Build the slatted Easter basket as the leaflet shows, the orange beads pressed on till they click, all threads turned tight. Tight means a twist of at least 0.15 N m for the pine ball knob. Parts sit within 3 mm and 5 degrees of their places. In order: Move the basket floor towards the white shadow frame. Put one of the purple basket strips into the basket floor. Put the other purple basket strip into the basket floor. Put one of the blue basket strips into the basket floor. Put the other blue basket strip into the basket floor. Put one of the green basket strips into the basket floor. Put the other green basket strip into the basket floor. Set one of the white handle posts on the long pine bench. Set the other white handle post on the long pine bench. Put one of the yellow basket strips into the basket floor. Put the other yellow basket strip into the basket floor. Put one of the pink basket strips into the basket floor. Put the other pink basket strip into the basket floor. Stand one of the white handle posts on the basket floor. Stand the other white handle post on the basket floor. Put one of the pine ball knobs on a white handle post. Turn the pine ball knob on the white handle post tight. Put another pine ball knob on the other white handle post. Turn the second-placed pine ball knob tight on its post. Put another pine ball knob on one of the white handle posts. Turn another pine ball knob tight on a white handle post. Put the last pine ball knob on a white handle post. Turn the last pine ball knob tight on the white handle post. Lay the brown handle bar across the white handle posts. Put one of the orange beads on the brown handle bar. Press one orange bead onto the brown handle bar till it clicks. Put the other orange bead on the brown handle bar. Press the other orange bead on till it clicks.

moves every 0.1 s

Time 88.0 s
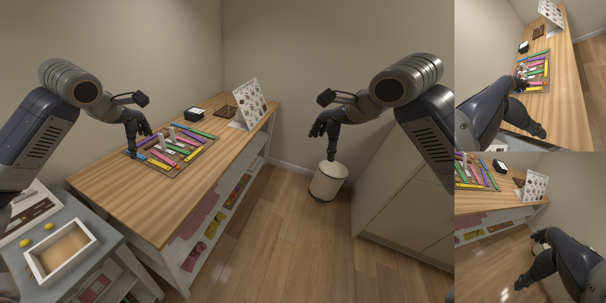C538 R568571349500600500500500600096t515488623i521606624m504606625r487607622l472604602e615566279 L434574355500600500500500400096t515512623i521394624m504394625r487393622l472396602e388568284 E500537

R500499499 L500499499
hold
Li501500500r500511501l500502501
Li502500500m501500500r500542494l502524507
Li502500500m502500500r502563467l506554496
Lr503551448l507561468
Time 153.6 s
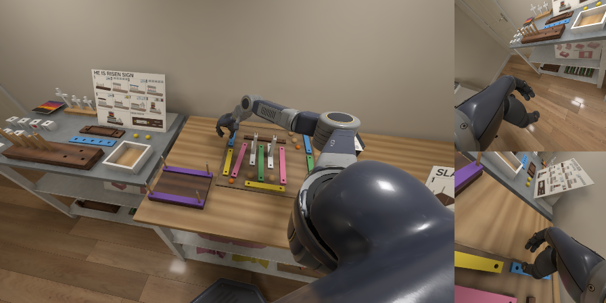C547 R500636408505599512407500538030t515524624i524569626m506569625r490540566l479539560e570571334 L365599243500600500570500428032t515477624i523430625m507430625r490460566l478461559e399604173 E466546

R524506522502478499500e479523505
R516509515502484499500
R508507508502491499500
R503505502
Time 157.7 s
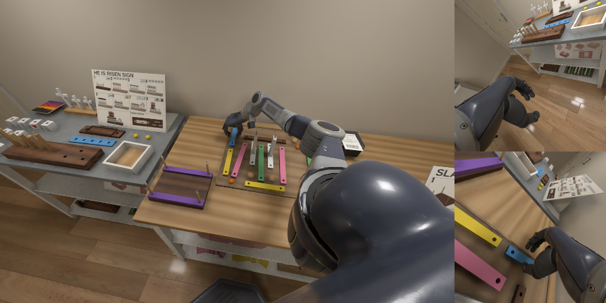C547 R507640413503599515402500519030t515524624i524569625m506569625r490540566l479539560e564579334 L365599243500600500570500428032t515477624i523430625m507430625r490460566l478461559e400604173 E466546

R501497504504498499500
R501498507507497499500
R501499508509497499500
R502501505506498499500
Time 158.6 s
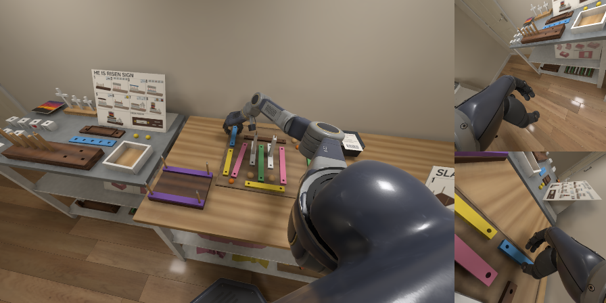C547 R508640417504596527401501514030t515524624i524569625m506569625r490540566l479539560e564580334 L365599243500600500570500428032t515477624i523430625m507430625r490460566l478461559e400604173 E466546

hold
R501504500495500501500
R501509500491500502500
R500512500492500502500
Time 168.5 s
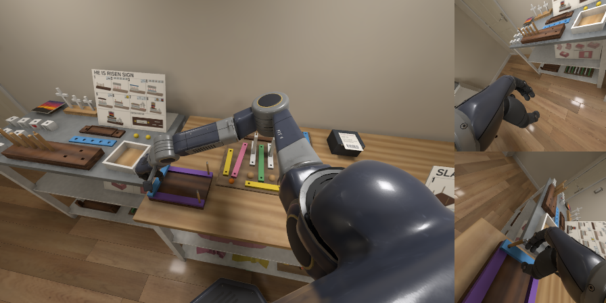C547 R431634343503598519402499520030t515524624i524568625m507569626r490540566l479539559e529563342 L365599243500600500570500428032t515477624i523430625m507430625r490460566l478461559e400604173 E466546

R523464510498512501500
R533464513497517501500
R541464516497520501500e534478498
R545465518497522501500e534475495
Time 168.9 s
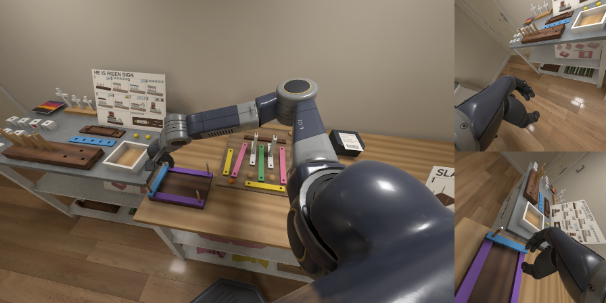C547 R446618350506599514411499545030t515524624i524568625m507569626r490540566l479540559e542554342 L365600243500600500570500428032t515477624i523430625m507430625r490460566l478461559e400604173 E466546

R545465519497523501500
R546468519497524501500
R547472520497524502500
R550480521497525503500e536502489
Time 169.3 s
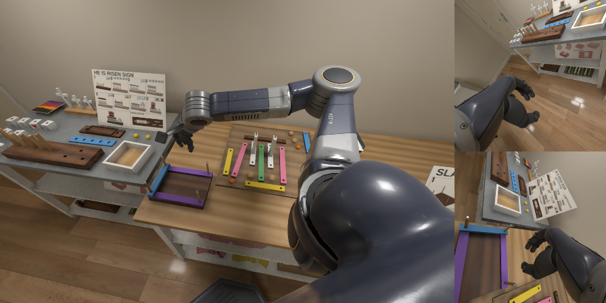C546 R466605358506600507433499574030t515524624i524568625m507569626r490540566l479540559e558546338 L365599243500600500570500428032t515477624i523430625m507430625r490460566l478461559e400604173 E466546

R553488522498527503500
R555494523498528503500
R556497523498528503500e533499483
R556498522499528504500e529499482
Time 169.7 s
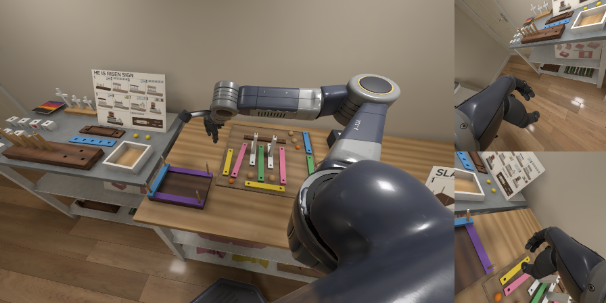C547 R490603368502600502470499595030t515524624i524568625m507569626r490540566l479540559e574548331 L365600243500600500570500428032t515477624i523430625m507430625r490460566l478461559e400604173 E466546

R555498522499528504500e526499482
R555497522499528504500e524499482
R556498522499528503500e521500483
R556499522500528503500e518501484
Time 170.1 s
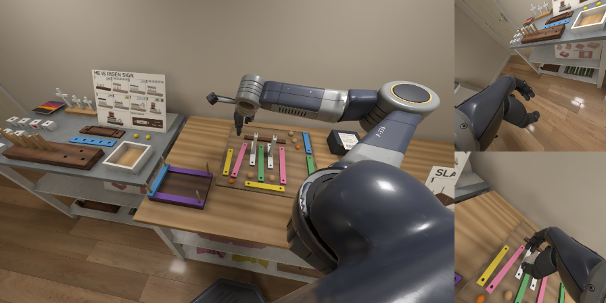C546 R514602378496600501512499599030t515524624i524568625m507569626r490540566l479540559e585548323 L365600243500600500570500428032t515477624i523430625m507430625r490460566l478461559e400604173 E466546

R555500522501528503500e515502486
R555500522502528503500e512502488
R555501521502528504500e512503488
R555502521503528504500e509505491
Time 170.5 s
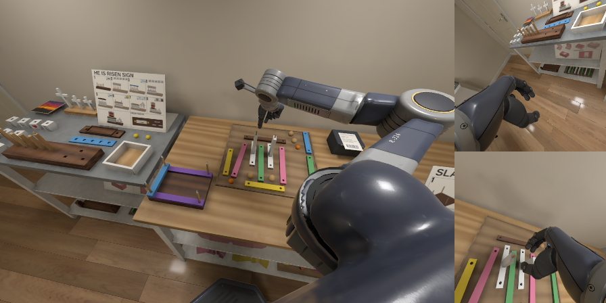C547 R538603388492599506553499585030t515524624i524568625m507569626r490540566l479540559e592549316 L365599243500600500570500428032t515477624i523430625m507430625r490460566l478461559e399604173 E466546

R555502521503529503500e505504495
R555502521503528503500e502503498
R554502520503528503500e501506500
R552507519503527502500e498508504
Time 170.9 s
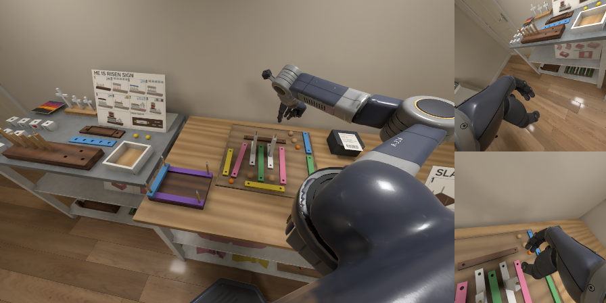C547 R559604397491599513581500559030t515524624i524568625m507569626r490540566l479540559e594551314 L365600243500600500570500428032t515477624i523430625m507430625r490460566l478461559e399604173 E466546

R549515519503525502500e496509506
R546523518503524501500
R543531517503523501500
R541536516504522500500
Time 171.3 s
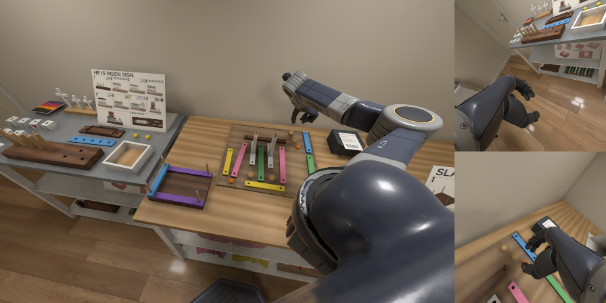C547 R582615406495598520598501521030t515524624i524568625m507569626r490540566l479540559e592558318 L365599243500600500570500428032t515477624i523430625m507430625r490460566l478461559e399604173 E466546

R540538516504521500500e485522516
R539538515504521500500e481521517
R537536515504520500500e475523521
R530533513503516500500
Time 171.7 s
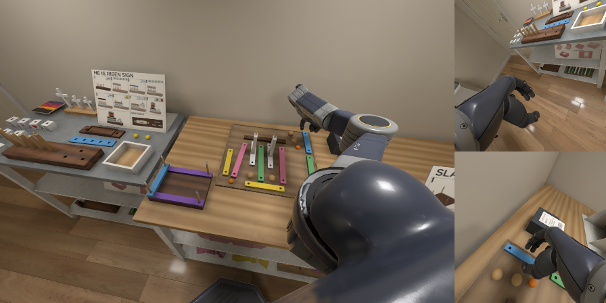C547 R600632414502597526599501490030t515524624i524568625m507569626r490540566l479540559e583568325 L365599243500600500570500428032t515477624i523430625m507430625r490460566l478461559e399604173 E466546

R521527509502511499500
R512519504501507499500
R504511501
R500505500
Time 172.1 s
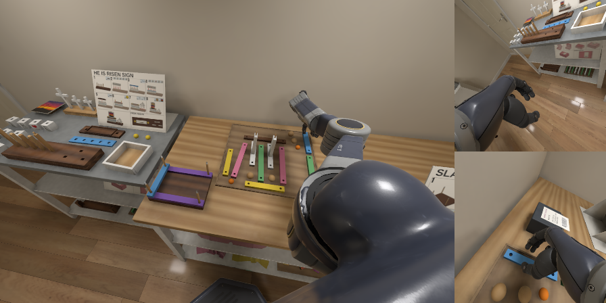C547 R605640415505596526598500481030t515524624i524568625m507569626r490540566l479540559e575574330 L365600243500600500570500428032t515477624i523430625m507430625r490460566l478461559e400604173 E466546

R499501499
R500499499501500500500
R500499499
hold
hold
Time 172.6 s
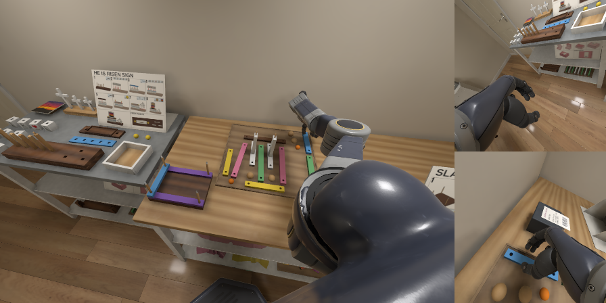C547 R604640416505596527598500481030t515524624i524568625m507569626r490540566l479540559e575574330 L365599243500600500570500428032t515477624i523430625m507430625r490460566l478461559e399604173 E466546

hold
hold
R499499498
R498499498
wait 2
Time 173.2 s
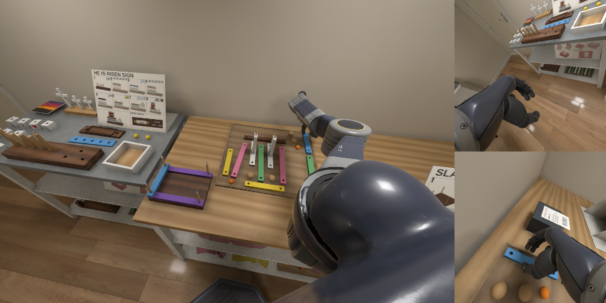C547 R604640415505596527598501481030t515524624i524568625m507569626r490540566l479540559e576574330 L365599243500600500570500428032t515477624i523430625m507430625r490460566l478461559e399604173 E466546

hold
R500503499
R500508499
R500511499
R500511499500500499500
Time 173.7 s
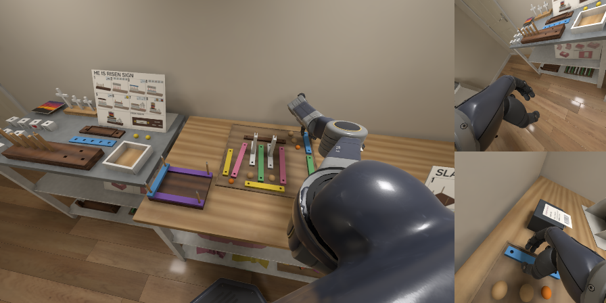C547 R604643416505596527598501481030t515524624i524568625m507569626r490540566l479540559e574576330 L365599243500600500570500428032t515477624i523430625m507430625r490460566l478461559e399604173 E466546

R500510498
R499508499
R499506499
R497505499
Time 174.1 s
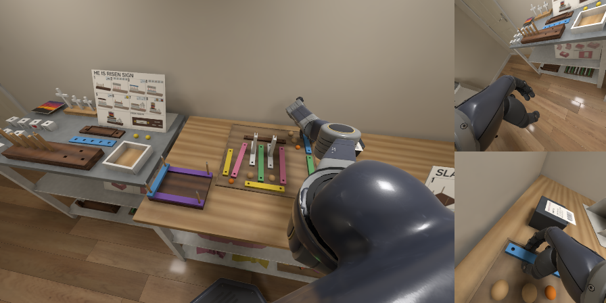C547 R604648416505596527598500481030t515524624i524568625m507569626r490540566l479540559e572578331 L365599243500600500570500428032t515477624i523430625m507430625r490460566l478461559e399604173 E466546

R497503499
R498501499
R499500499
hold
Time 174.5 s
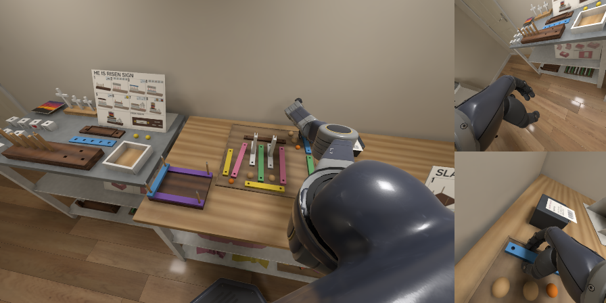C547 R603649416505596527598500481030t515524624i524569625m507569626r490540566l479540559e572579331 L365600243500600500570500428032t515477624i523430625m507430625r490460566l478461559e399604173 E466546

hold
Rt500504500i500496500m500495500
Rt500505500i500495500m500494500
Rt500505500i500495500m500494500
Rt500504500i500495500
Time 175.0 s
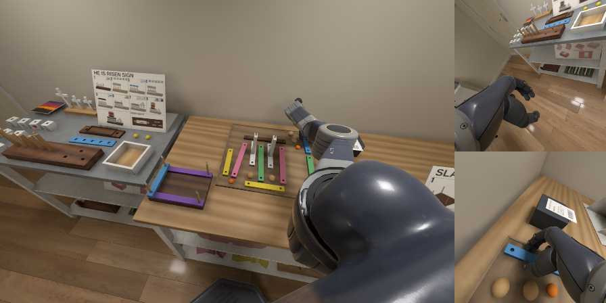C547 R603649416506596527598500481022t515528625i524564626m507565626r490540566l479540559e571579331 L365600243500600500570500428032t515477624i523430625m507430625r490460566l478461559e399604173 E466546

Rt500501500i500499500m500498499
Rt500508498i499497499m499495498r500500499l500500499
Rt501517495i498493498m499492497r500500497l500500497
Rt502523492i498490496m499489495
Rt502521493r500500497l501501497
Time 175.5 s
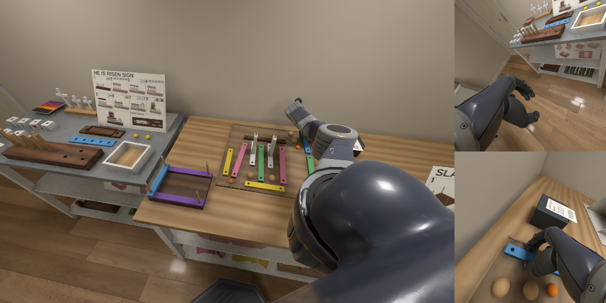C547 R603649416505596527598500481019t515529624i523563625m506564626r490540564l478540557e571579331 L365600243500600500570500428032t515477624i523430625m507430625r490460566l478461559e399604173 E466546

R500494498500499500500t502521493i499489496m500488495r500500497l501501498
R498486497500498500500i499489497l501501498
R492475493500494500500r500500497l500500498e524483490
R485467489500489500500
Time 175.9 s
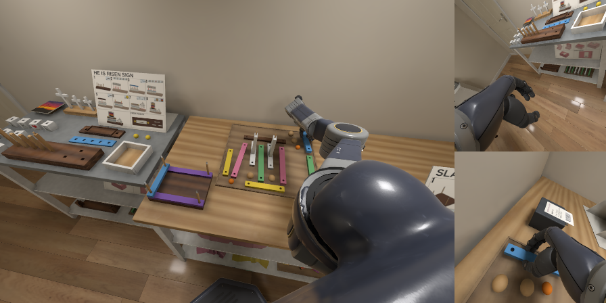C547 R601643415504596527599500486019t515529624i524563625m507563625r490540561l479541554e577575328 L365599243500600500570500428032t515477624i523430625m507430625r490460566l478461559e399604173 E466546

R478460483500483500500r500500497l500500498
R472456479500479501500
R469455477500477501500e532473470
R468455478500476500500r499501499l500501498e525472473
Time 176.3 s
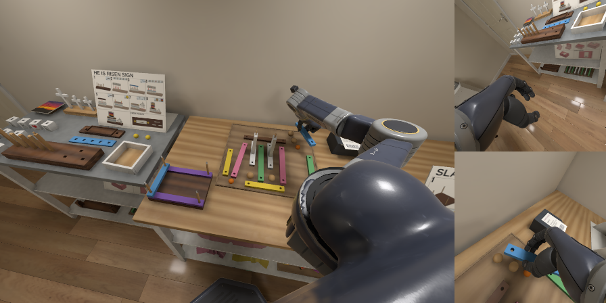C547 R589625407496596528599500515019t515529624i524563625m507563625r491540558l479541552e593564316 L365599243500600500570500428032t515477624i523430625m507430625r490460566l478461559e399604173 E466546

R466459477499475500500e520477474
R463464476499473501500e518480473
R460475473500470501500r500501499e516486473
R456485470500468500500e514492474
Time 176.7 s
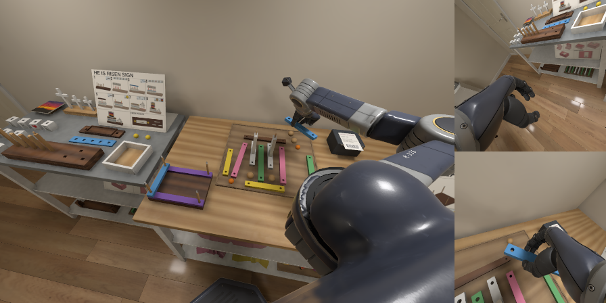C547 R575611398487596524588500548019t515529624i524563625m507563625r490541557l478542551e601555304 L365599243500600500570500428032t515477624i523430625m507430625r490460566l478461559e399604173 E466546

R453492469500466500500e512497476
R452496469500464501500r500502499e509501479
R451496469500464501500e508502481
R451497468500464501500e505503486
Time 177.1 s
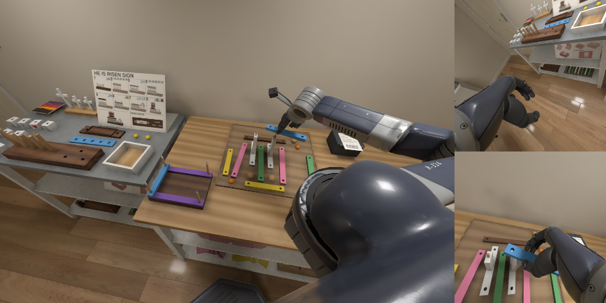C546 R551608382476596513547499588019t515529624i524563625m507563625r490543556l478542551e606555295 L365600243500600500570500428032t515477624i523430625m507430625r490460566l478461559e399604173 E466546

R451498468500464501500e503503490
R451499469500464501500e501503496
R450500469500464500500e499504503
R450500470500465500500e497506510
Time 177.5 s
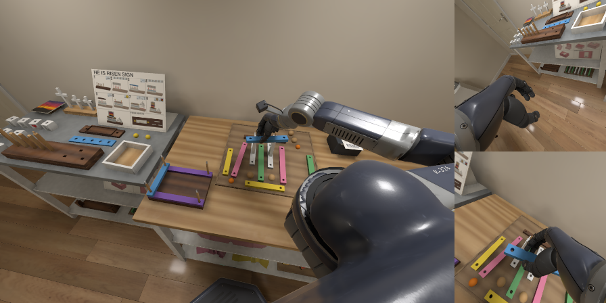C546 R529607368473596499494500600019t515529624i524563625m507563625r490543556l478542551e607555293 L365599243500600500570500428032t515477624i523430625m507430625r490460566l478461559e399604173 E466546

R450502469500465501500e495510515
R450502469499464501500e491511522 Le503499500
R450503469500464501500e487512528
R450504469500465501500
